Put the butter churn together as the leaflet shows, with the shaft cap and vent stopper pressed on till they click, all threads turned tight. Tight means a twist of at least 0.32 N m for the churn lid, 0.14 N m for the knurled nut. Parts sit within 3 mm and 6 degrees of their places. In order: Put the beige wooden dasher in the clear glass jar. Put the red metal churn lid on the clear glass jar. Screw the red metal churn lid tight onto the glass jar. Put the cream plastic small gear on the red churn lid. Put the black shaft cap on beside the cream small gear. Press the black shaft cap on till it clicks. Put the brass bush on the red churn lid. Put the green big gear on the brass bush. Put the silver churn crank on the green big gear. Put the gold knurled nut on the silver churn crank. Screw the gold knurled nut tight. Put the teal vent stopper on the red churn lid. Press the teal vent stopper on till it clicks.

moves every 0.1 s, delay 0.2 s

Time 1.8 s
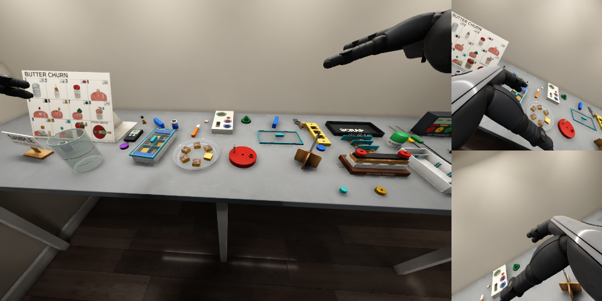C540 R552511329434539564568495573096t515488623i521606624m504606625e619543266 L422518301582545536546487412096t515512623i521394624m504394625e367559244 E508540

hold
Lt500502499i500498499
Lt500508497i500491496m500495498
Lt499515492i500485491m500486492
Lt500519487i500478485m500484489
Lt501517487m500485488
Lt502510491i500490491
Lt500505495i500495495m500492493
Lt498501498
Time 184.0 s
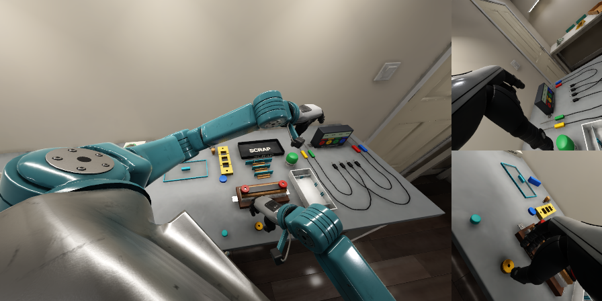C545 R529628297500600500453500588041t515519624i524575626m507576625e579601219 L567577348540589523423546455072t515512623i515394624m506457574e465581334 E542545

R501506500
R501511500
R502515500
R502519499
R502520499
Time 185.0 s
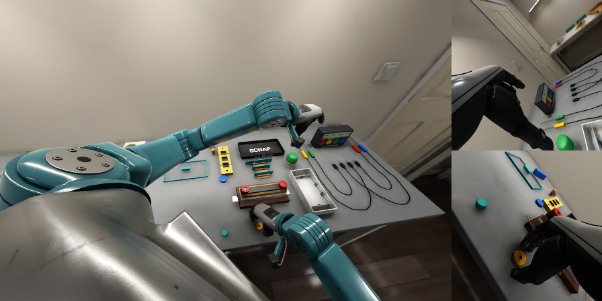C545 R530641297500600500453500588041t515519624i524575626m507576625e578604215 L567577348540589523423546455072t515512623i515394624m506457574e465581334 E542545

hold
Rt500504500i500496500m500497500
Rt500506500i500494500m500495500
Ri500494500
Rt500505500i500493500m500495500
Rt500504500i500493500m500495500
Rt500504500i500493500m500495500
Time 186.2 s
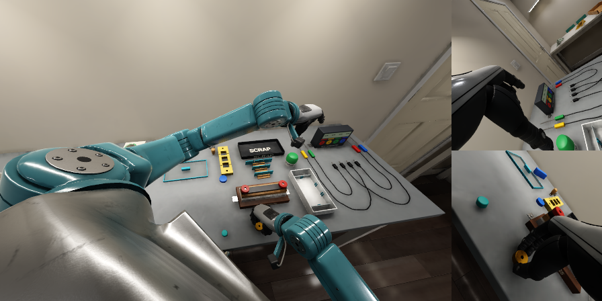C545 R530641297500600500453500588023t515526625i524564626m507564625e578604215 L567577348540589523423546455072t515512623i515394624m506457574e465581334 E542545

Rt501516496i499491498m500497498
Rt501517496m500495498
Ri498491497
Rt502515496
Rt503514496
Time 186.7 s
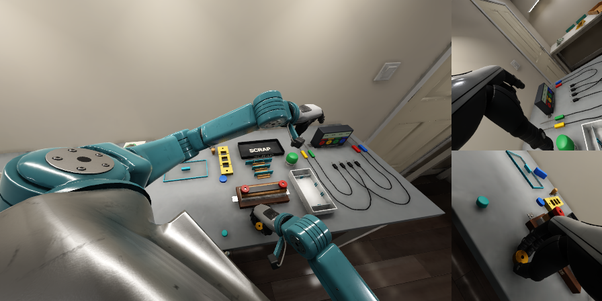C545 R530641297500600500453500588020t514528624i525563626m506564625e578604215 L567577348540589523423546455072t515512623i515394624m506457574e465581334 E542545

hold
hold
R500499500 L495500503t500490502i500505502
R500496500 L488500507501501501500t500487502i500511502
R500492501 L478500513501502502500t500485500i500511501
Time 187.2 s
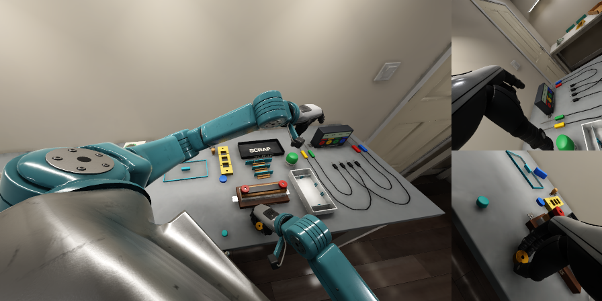C545 R530641297500600500453500588020t514528624i524563626m506564625e577604215 L567577348540589523423546455072t515512623i515394624m506457574e464581335 E542545

R500488501 L469500519501502502500t500489496i500512497
R499482500 L461500525502502503500t500490489i500511491
R499478500 L456500528503503504500i500512484
R500478500 L453500528502503504500t501491486i501511485
R500480500 L453501529502503503500t500494491i500503492
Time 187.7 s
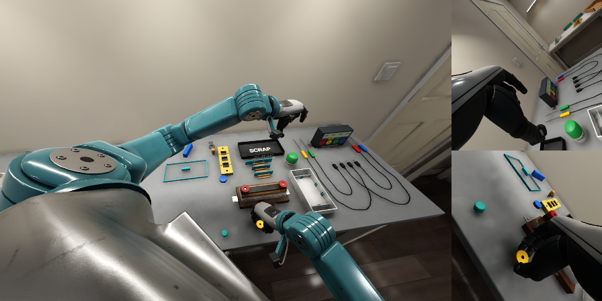C545 R530635297500600500453500588020t514528624i524563626m506564625e579603217 L551577358537589525420544460040t515491618i516415620m506457574e445575337 E542545

R500486500t503516496i499490497m500493497 L454502529502503504500t499497496i499499500
R500491500 L455505528501503505500t500497499i500501500m500500499
Ri498490497 L458512526499503505500t500498499i500502499m500499500
R500498500 L460519526498503506500t500498499i500502499m500500499
L463526525496503507500t500495499i500504499m500500497
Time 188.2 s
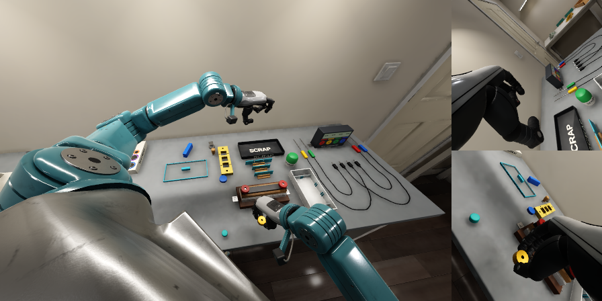C545 R530627297500600500453500588020t514528624i525563626m507563625e580601219 L526578373532591526415540466030t516484608i516422609m506456574e421562334 E542545

L465532524495503508500t500500499i500500499m500500501
L466535523494503509500i500500499m500500501
L465536523494503509500m500500502
L465536522494504509500
L466536522494504509500
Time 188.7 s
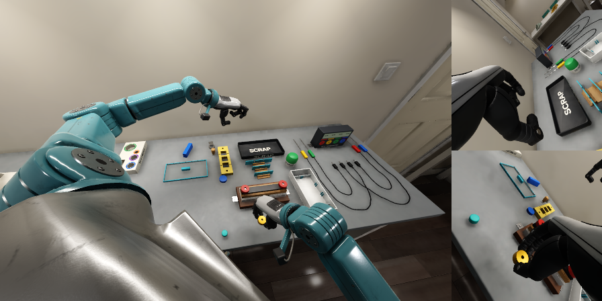C545 R530626297500600500453500588020t514528624i524563626m507563625e580601219 L506594386520597516408524468027t516482606i516424607m506456574e415558332 E542545

L467535523494503508500
L467536523495503508500
L470536519495503508500
L475535516496503507500
L483532511497502505500
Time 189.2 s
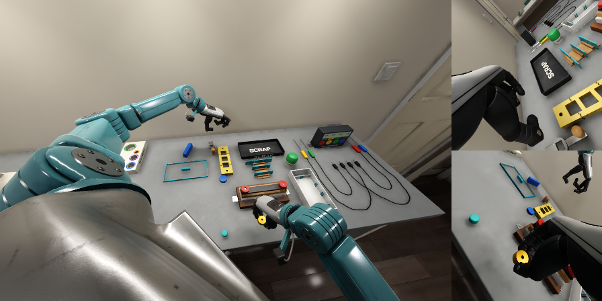C545 R530626297500600500453500588020t514528624i524563626m507563625e580601219 L486616398505600503404506473027t516482606i516424607m506456574e421565333 E542545

L490528507499501503500
L495520504500500502500
R500500500 L498512501
L500506500
hold
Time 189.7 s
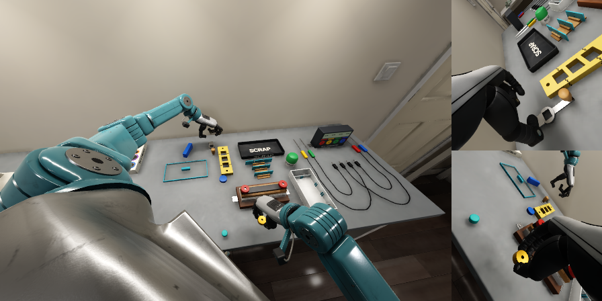C545 R530626297500600500453500588020t514528624i524563626m507563625e580601219 L480628401500600500403500475027t516482606i516424607m506456574e428570334 E542545

hold
hold
L500503500
L500507501
L501513501
L501519501
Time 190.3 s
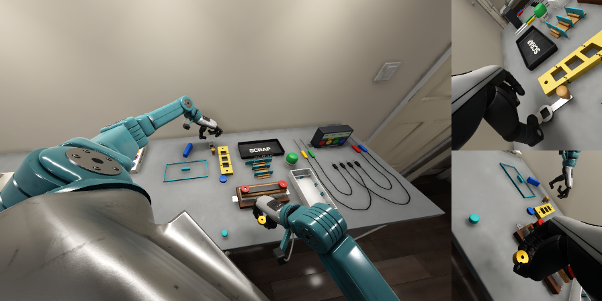C545 R530626297500600500453500588020t514528624i524563626m507563625e580601219 L480630401500600500403500475027t516482606i516424607m506456574e429571334 E542545

L500524500
L500524500
L500521501
L501517501
L501511500
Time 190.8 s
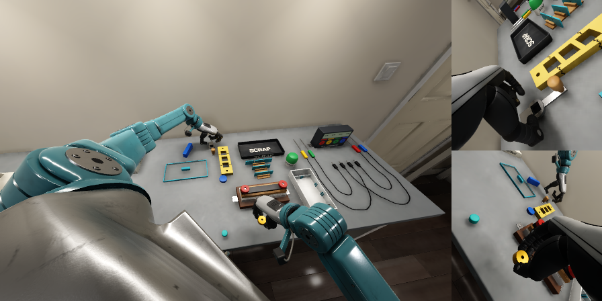C545 R530626297500600500453500588020t514528624i524563626m507563625e580601219 L480641402500600500403500475027t516482606i516424607m506456574e434576334 E542545

L500506500
L500503500
L500501500
hold
Lt500497500i500503500
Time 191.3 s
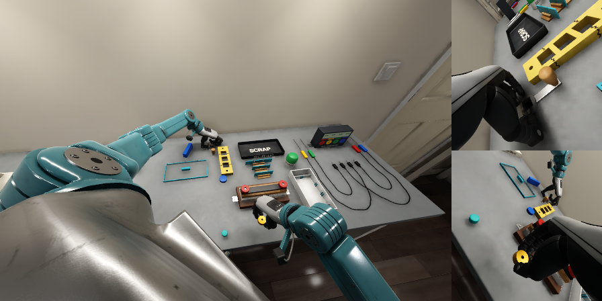C545 R530626297500600500453500588020t514528624i524563626m507563625e579601219 L481646402500600500403500475027t516482606i516424607m506456574e437577334 E542545

Lt501495500i501505500
hold
Li501505500
Lt500498500i500505500
Li500505500
Lt499504500i500505500
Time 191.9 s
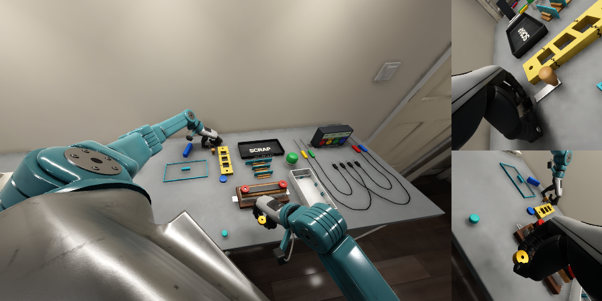C545 R530626297500600500453500588020t514528624i524563626m507563625e580601219 L481645402500600500403500475020t517478606i517430607m506456574e437577334 E542545

Lt500500499i500501499
Lt500496499i500502499m500500497
Lt501493499i500502499
Lt501495499m500500497
Rt504517495 Lt501495499i501505499m500500497
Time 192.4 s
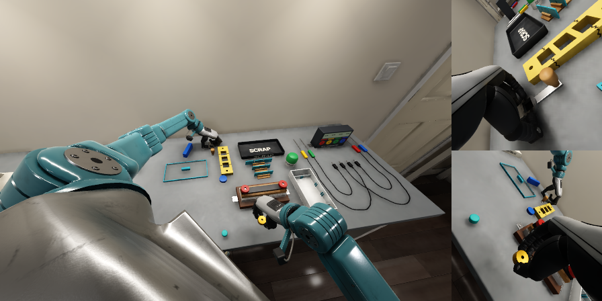C545 R530626297500600500453500588020t514528624i524563626m507563625e580601219 L481645402500600500403500475017t516477606i517433607m506456573e437577334 E542545

Lm500500497
Li501506498m500500497
Lm500500497
hold
Lm500500497
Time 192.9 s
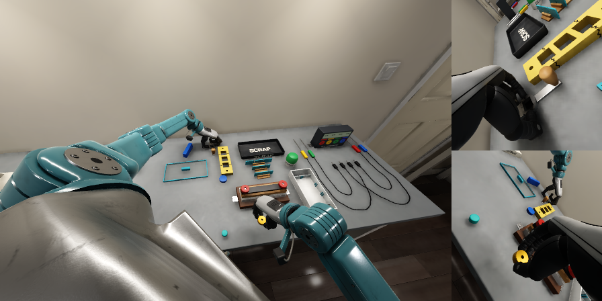C545 R530626297500600500453500588020t515528624i524563626m507563625e580601219 L481645402500600500403500475016t517476607i517432608m506456568e437577334 E542545

hold
Lm500500497
R501500500
R505499500501502500500 L500498500
R511497499502504500500 L500495500m500499499
R521494498504507501500 L500489500
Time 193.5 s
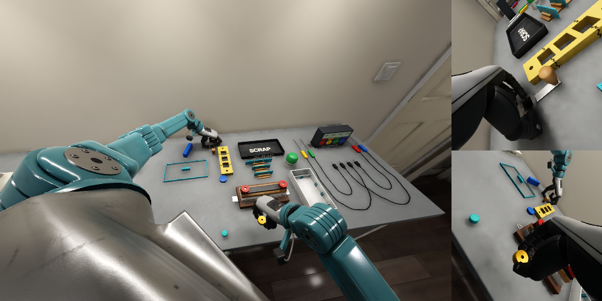C545 R530626297500600500453500588020t515528624i524563626m507563625e580601219 L481645402500600500403500475016t517476607i517432608m506456563e436577334 E542545

R531492498507511501500t502516496m499494498 L500483500e489490501
R539491497509514501500 L501476498500501500500
R544490496509515502500 L503471496500502500500
R546488497510516502500 L507471489500505500500
R546488497510516501500 L512472481500509500500
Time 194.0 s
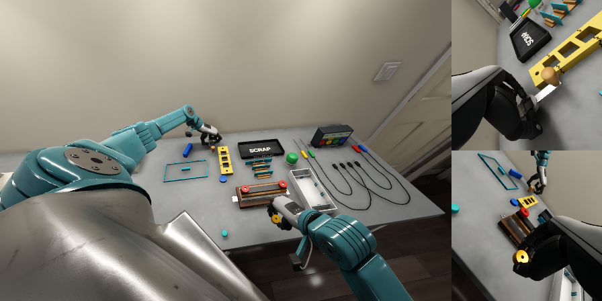C545 R546623297499599512471488595020t515528624i524563626m506563625e586602206 L481637401500600500403500476017t517476607i517432608m506455563e430572334 E542545

R546489497509517501500 L519475472500514500500
R546489497509517500500 L524478466499517500500
R546489497509517500500 L526480462499519500500
R546489497508517500500 L527481460499520499500
R545489497507517500500 L527481460500521499500
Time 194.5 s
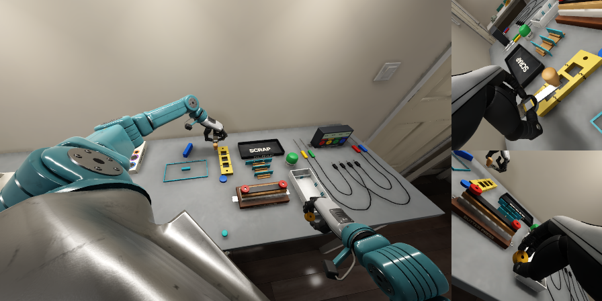C545 R571616296503596529501471596020t515528625i524563626m506563625e590602192 L490623388499600500400499498017t517476607i517432608m506455563e424568334 E542545

R544489498507516499500 L527480460500521500500
R540491498506515499500 L527480460499520500500
R534492498506513499500 L528480460499520500500
R524494499504509500500t501516495 L527481460499520500500e516501507
R515496499502506500500 L527481460499520500500
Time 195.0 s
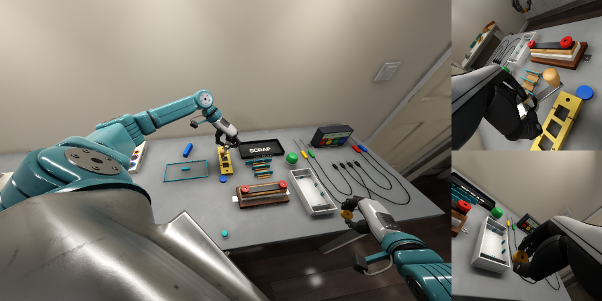C545 R594611295513591538528459587020t515528625i524563626m506563625e589602187 L505613366500600500406500535017t517476607i517432608m506455563e428568335 E542545

R507498500 L527480460499520500500
R502499500 L528480460500520499500
L527480460500520499500
L527480460499520500500
R500500500501500500500 L527481460499520500500
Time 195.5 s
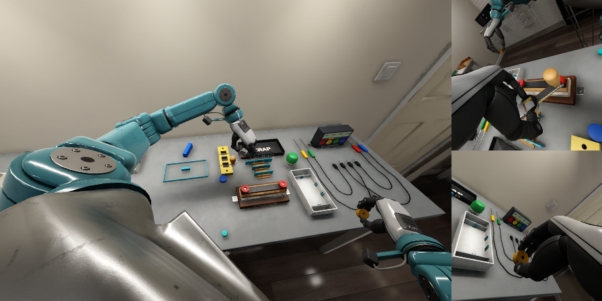C545 R600609295516590540534457583020t513528624i524563626m506563625e589602187 L519602345500600501426500567017t517476607i517432608m506455563e441570339 E542545

L527481460500520500500
L527480460500520500500
L527480460499520500500
L527481460499520500500
L527481460500520500500t499496498
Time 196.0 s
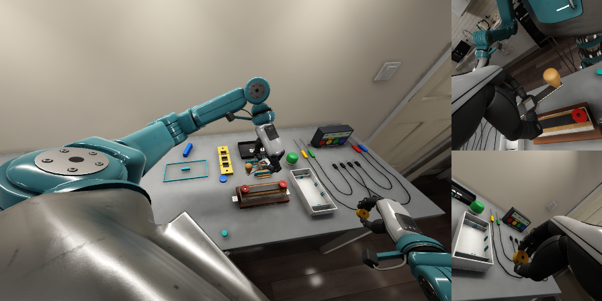C545 R600609295516590541534456583020t513528624i524563626m506563625e589602187 L534591323500600500456500590017t517476607i517432608m506455563e464570340 E542545

L527480459500520500500e547482493
L527480460500519500500e544476492
L524482465500518500500e540476490
L521485470499515500500e534478490
L515490478499511499500e523483492
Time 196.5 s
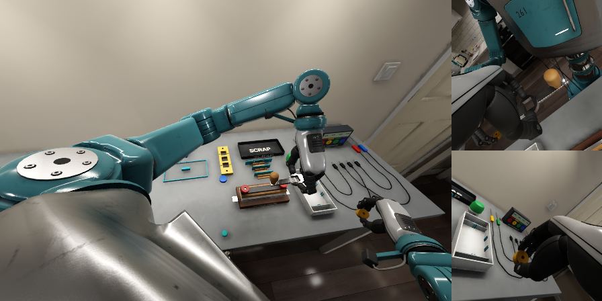C545 R600609295516590541534456583020t513528624i524563626m506563625e589602187 L549582302500600501492499600017t517476607i517432608m506455563e489561336 E542545

Rt504516496 L509494487500506499500
L503497494500503500500
L501498498
hold
hold
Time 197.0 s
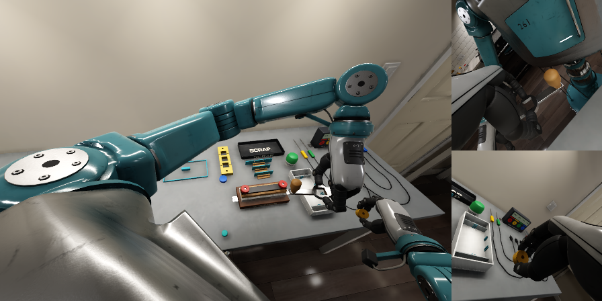C545 R600609295516590541534456583020t514528624i524563626m506563625e589602187 L554578293500600500507500600017t517476607i517432608m506455563e497556333 E542545

hold
L500501500
R500501500e502496499
Re500493498 Le498497499
Re497492497 Le497495499
Re495491497 Le497495498
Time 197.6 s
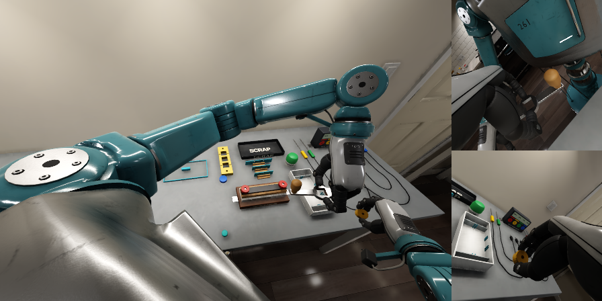C545 R600610295516590541534456583020t514528624i524563626m506563625e589602186 L555579293500600500507500600017t517476607i517432608m506455563e497556333 E542545

Re495490497 Le496494498
Re494488497 Le496493498
Re494487497 Le496492497
Re493485496 Le495491497
Rt502516496e492484497 Le495489497
